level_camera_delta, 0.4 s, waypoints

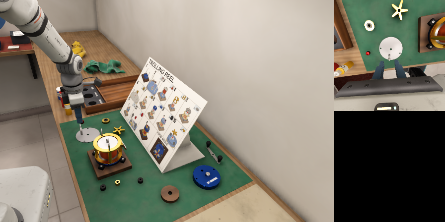R -309 556 753, 0 100 0, 43 0 -90, 29. Base. Camera 1450, 4 55 83, 100 -7 0

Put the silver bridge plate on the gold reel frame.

R500554501500499500500
